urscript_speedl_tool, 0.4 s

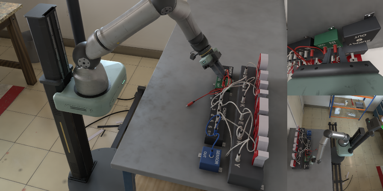R 340 874 1164, 58 70 -40, 57 0 82, 23. Base. Camera 1764, -2 65 76, 100 4 0

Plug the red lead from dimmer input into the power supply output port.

speedl(in_tool([-0.007, -0.013, -0.147, -0.14, 0.30, -0.17]), a=5)
rq_move(186)
set_base([0.000, 0.000, 0.000])
